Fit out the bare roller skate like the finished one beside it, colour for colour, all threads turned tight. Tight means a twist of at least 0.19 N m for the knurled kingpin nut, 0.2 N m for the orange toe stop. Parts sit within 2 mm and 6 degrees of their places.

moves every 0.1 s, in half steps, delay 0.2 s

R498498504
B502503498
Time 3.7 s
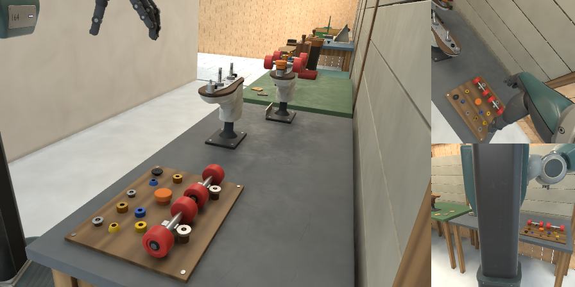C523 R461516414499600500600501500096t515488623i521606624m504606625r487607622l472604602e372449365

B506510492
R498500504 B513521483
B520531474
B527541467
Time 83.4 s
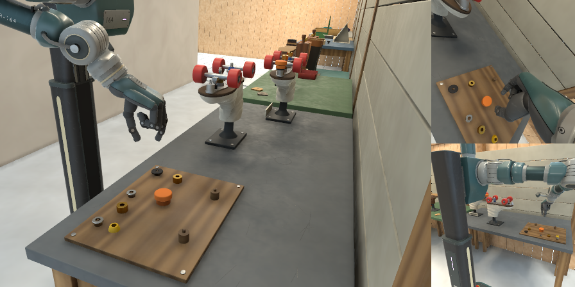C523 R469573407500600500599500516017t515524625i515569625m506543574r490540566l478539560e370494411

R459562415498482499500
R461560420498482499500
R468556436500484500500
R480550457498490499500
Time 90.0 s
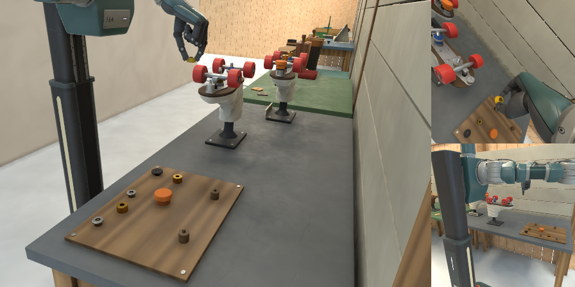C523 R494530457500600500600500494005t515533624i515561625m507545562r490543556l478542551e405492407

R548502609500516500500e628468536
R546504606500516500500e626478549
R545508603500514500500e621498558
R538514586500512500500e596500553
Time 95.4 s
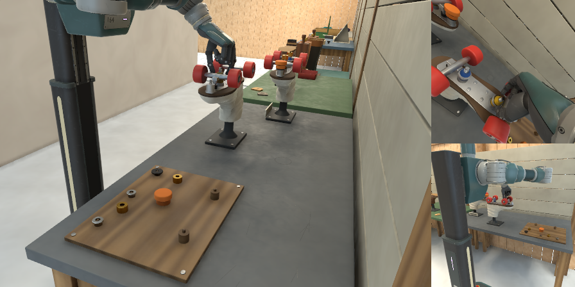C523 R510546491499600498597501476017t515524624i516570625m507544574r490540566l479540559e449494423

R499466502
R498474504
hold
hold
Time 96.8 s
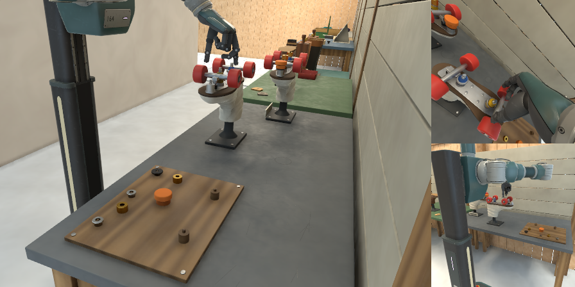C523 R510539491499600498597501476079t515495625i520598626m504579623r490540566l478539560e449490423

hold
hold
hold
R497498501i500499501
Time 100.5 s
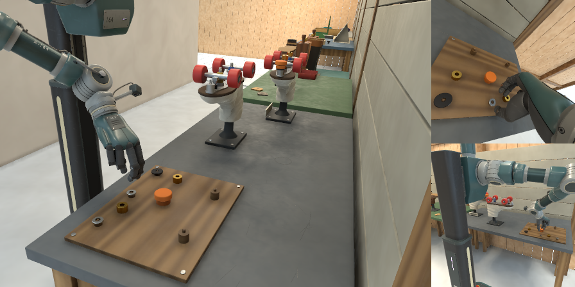C523 R458595416504600496569495428031t515524624i524570625m506570625r490540566l478539560e377498409

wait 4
R502512501
R503526499
R503538499501500498500
R503538499
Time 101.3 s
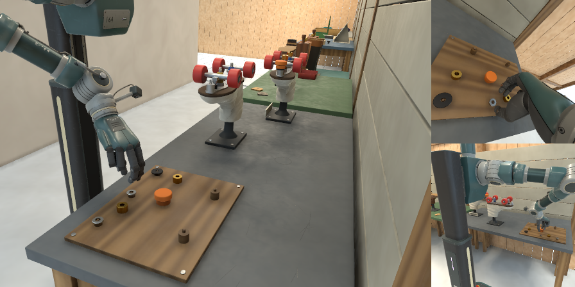C523 R458598416504600496569495428031t515524624i524570625m506570625r490540566l478539560e379499409

R502536501
R499530502
R499522502
R499512502
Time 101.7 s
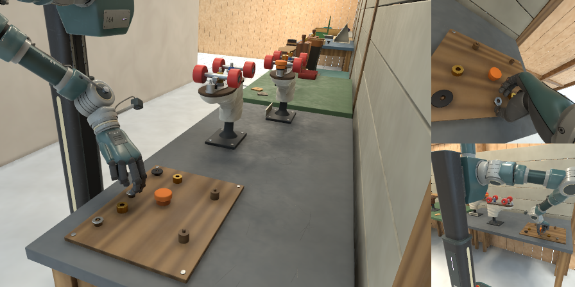C523 R459605416504600496569494428031t515524624i524570625m506570625r490540566l478539560e384502408

R500506500
R499502502
hold
hold
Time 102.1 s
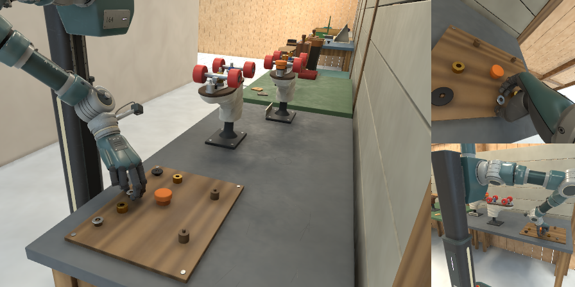C523 R459607415504600496569494428031t515524624i524570625m506570625r490540566l478539560e385503408

Rt500504500i500495500m500495500
hold
Rt500504500m500494500
Rt500504500i500495500m500495500
Rt500504500
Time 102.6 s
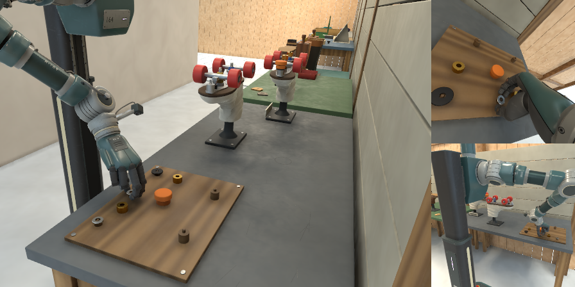C523 R459607416504600496569494428022t515528624i524566625m506565626r490540566l478539560e385503408

Rt499500500i500499500m500499500
Rt500505498i500499499m500497498r500500499l501501499
Rt501511497i499497499m500494497r500500497l501500497
Rt501514496i499495498m500493497
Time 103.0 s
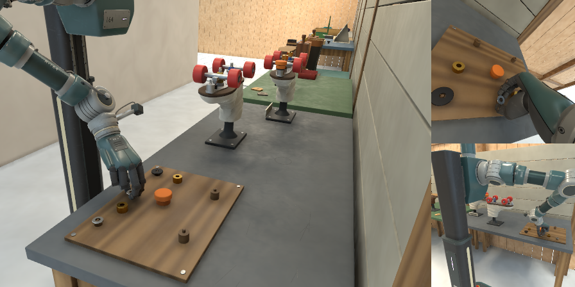C523 R459607416504600496569494428018t515529624i524563625m506563626r490540566l479539559e385503408

Rt501512497r500500497l501500497
R499496502i499494498m499492497r500500497l501500497
R499490502r500500497
R499482502t501512497r500500497l500500498
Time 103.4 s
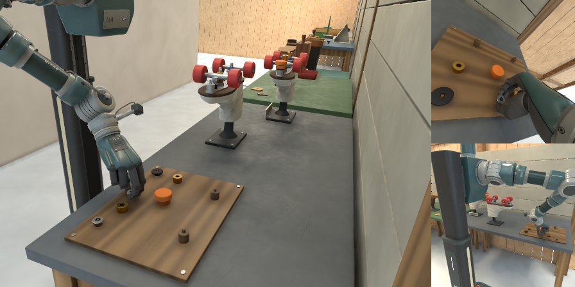C523 R459607416504600496569494428015t516531624i523562624m506562625r490540562l479539556e385503408

R498478504m500494498r500500497l500500498
R500466504
R503446506r500501497l500501498
R512430520
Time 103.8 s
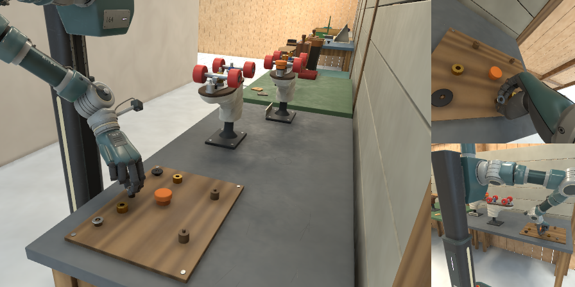C523 R459601416504600496569494428015t516532624i523562624m506561625r490540559l479539553e382502408

R522422543
R534418563
R540418573501500503500t500512496r499501499l500501499e533494493
R541420576
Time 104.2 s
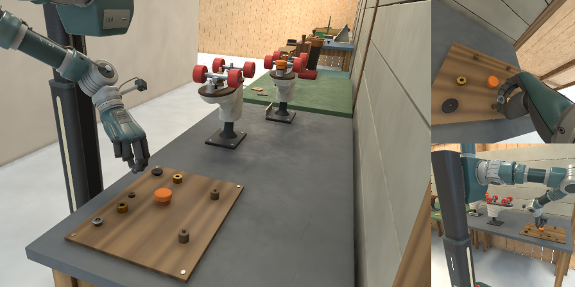C523 R463588423505600496569494428015t516532624i523562624m506561625r491541557l479540552e380499409

R544420575502500501500
R541422576502500501500r500502499l500501500
R541422576502500501500
R541422576501500503500
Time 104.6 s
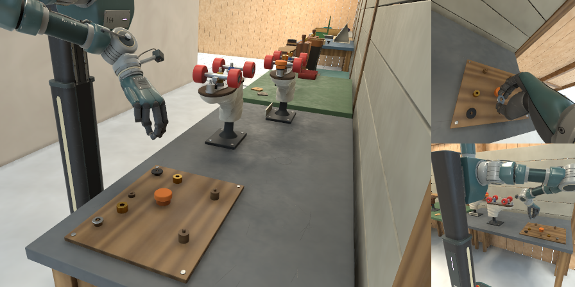C523 R472572437503600497569496428014t515532624i523562624m506561625r490542556l478541551e391498407

R542420574e593480504
R541420576502500501500
R541420576504500502500
R541422576
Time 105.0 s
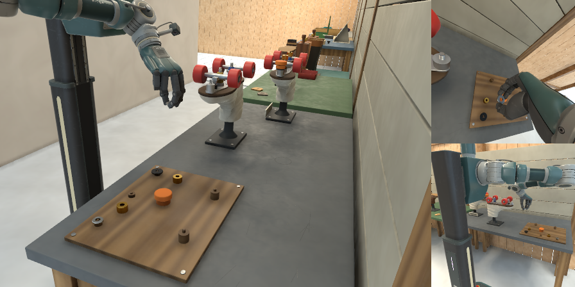C523 R480556452502600498569497428014t515532624i523562624m506561625r490543556l478542551e410495407

R543422577
R544428580e601458540
R547434586e604456551
R549444592e600438560
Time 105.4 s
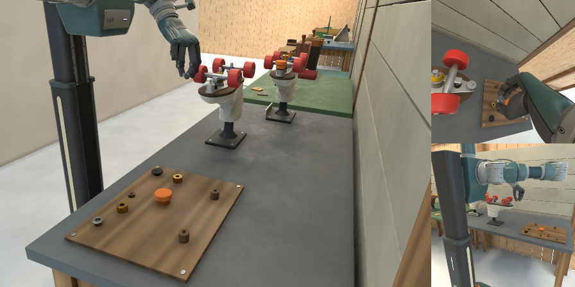C523 R489541466501600499569498428014t515532624i523562624m506561625r490543556l478542551e431488413

R553456596e595422573
R554470599e587420583
R556482600e583440591
R555494602499500497500e579468594
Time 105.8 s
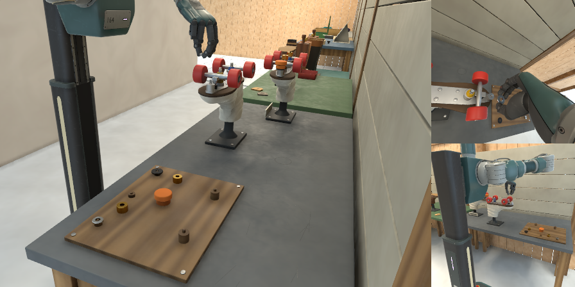C523 R500532485501600498569498428014t515532624i523562624m506561625r490543556l478542551e451474428

R555502602497500496500e572472599
R554506599e562472601
R553506596497500496500e554484599
R544512580e544504580
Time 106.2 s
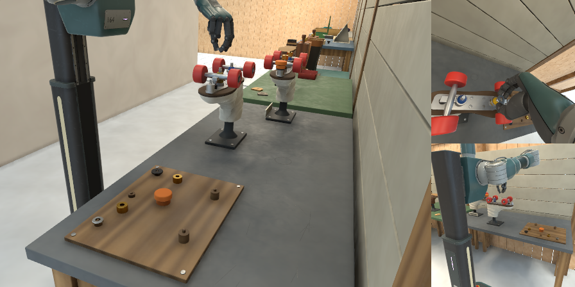C523 R512532504503600497569496428014t515532624i523562624m506561625r490543556l478542551e467467448

R530520559
R518520534499498497500
R508518515
R500512504
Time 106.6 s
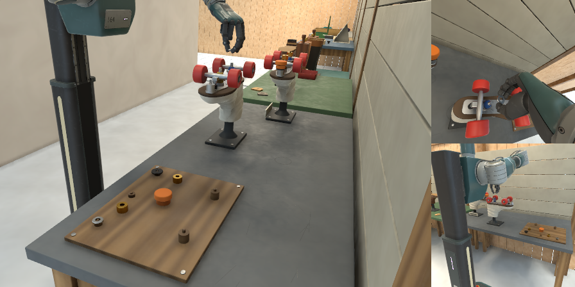C523 R520535517504600496569494428014t515532624i523562624m506561625r490543556l478542551e474468461

hold
hold
hold
hold
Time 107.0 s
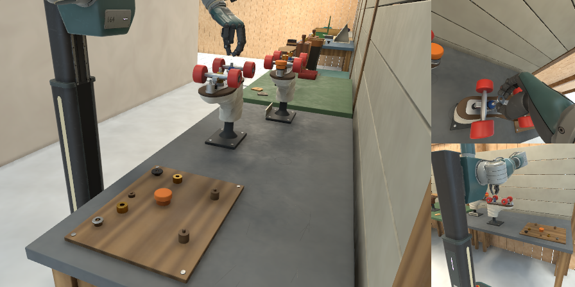C523 R520536517505600496569494428014t515532624i523562624m506561625r490543556l478542551e474469461

hold
R499500502
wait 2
R497510501499500502500
R497522501498500504500
R499528502
R498526504499500502500
R496518503
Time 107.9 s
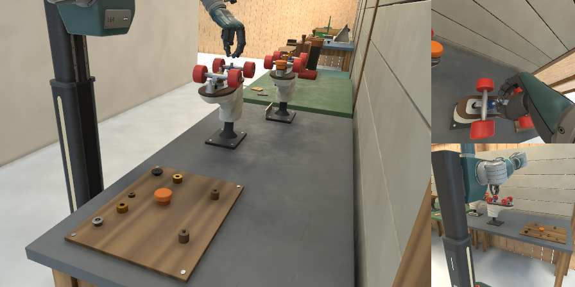C523 R520539517503600495569494428014t515532624i523562624m506561625r490543556l478542551e475472462

R496512503
R499504502
hold
hold
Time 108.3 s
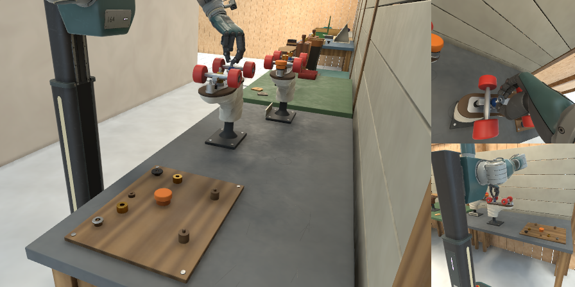C523 R520543517502600495569495428014t515532624i523562624m506561625r490543556l478542551e476473462

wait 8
R496500503
hold
Rt502511497m500493497
hold
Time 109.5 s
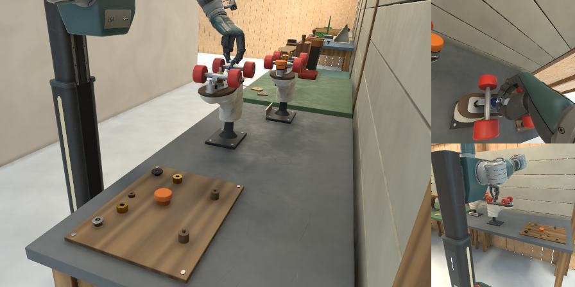C523 R520543517503600495569495428014t515532624i523562624m506561625r490543556l478542551e476473462

hold
hold
R498502504
R498504504
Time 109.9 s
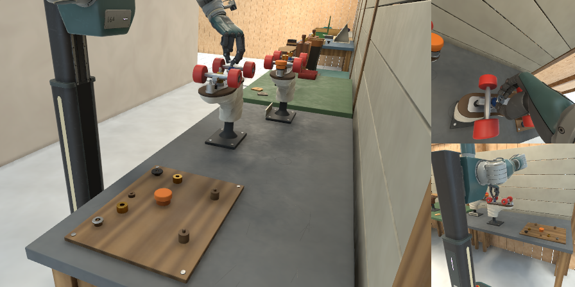C523 R520543517503600495569495428015t516532624i523562624m506561625r490543556l478542551e476473462

R499504502
hold
hold
hold
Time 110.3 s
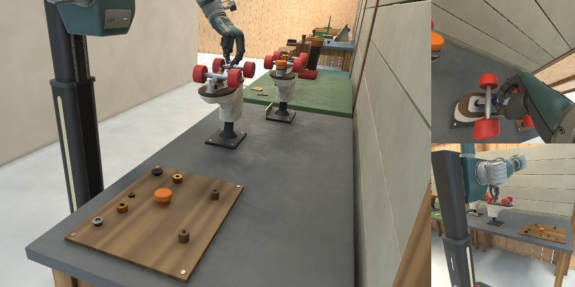C523 R520543517503600495569495428015t516531624i523562624m506561625r490543556l478542551e476474462

hold
Rt500512497m500494498
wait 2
R496502503
hold
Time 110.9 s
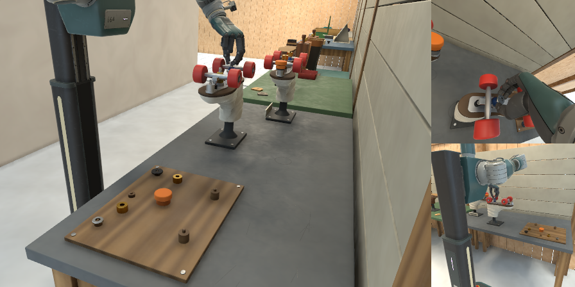C523 R520544517503600495569495428015t515532624i523562624m506561625r490543556l478542551e476474462

hold
R499500502
hold
hold
hold
